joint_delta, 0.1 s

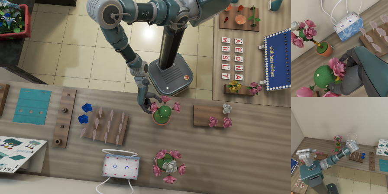R joints 12 125 -72 136 143 33 52, 339 -421 264, 70 44 -56, 29 -89 -35, 41, tips 15 9 124, 15 86 125, 7 44 75, -10 40 66, -21 39 60. Torso joints 830. Base. Camera 467 -546 1238, -20 11 -97, 49 87 0

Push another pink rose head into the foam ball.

R502502497501497499502502t499499500i500500500m500500500r500500499l500500500 B500500500
